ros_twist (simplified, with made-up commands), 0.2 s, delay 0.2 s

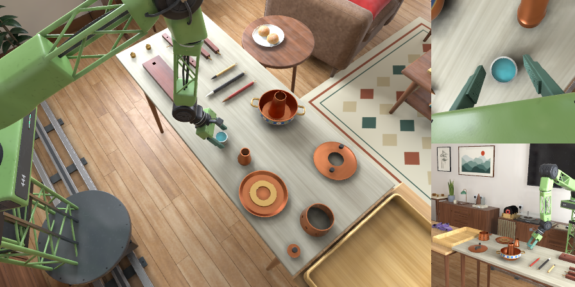R 795 117 30, 53 -19 -83, -34 -94 0, 78. Camera 676 -482 1109, 7 47 -88, 98 -21 -3

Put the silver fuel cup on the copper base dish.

twist: {linear: {x: 0.001, y: 0.000, z: -0.008}, angular: {x: 0.00, y: 0.00, z: 0.00}}
gripper: {position: 0.058}
